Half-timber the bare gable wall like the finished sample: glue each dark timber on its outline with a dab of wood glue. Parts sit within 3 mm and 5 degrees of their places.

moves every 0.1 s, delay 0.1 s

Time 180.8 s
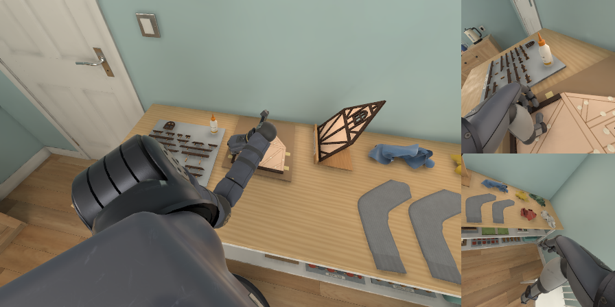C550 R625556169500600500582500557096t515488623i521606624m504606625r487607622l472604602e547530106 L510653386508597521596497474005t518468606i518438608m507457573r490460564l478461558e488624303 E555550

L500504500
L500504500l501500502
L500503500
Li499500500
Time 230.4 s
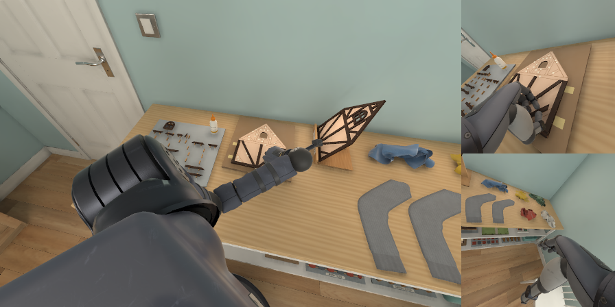C550 R625556169500600500582500557096t515488623i521606624m504606625r487607622l472604602e547530106 L548652365516597516555505417000t517465606i519445608m506456568r490459561l479460555e482624305 E555550

hold
hold
L499503501
L498505501500501500500
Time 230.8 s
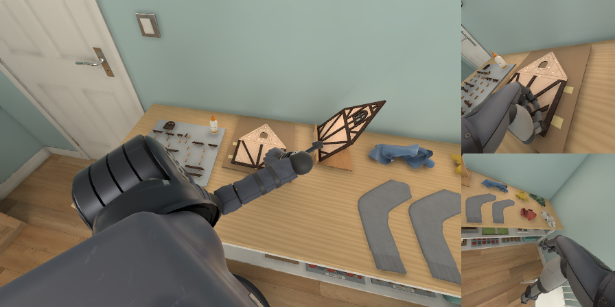C550 R625556169500600500582500557096t515488623i521606624m504606625r487607622l472604602e547530106 L548653365516597516555505417000t517465606i519445608m506456568r490459561l479460555e482624304 E555550

L498505501
L499504500
L500503499
L501502498
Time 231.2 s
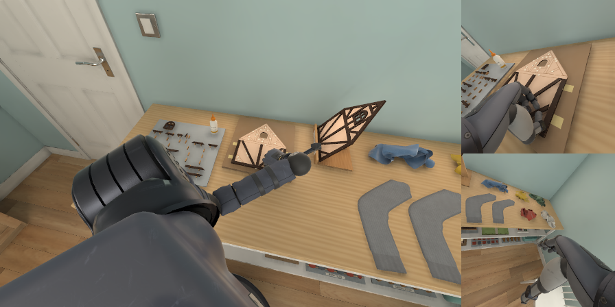C550 R625556169500600500582500557096t515488623i521606624m504606625r487607622l472604602e547530106 L548654365516597516554505416000t517465606i519445608m506456568r490459561l479460555e481624304 E555550

L501502499
L500503499
hold
hold
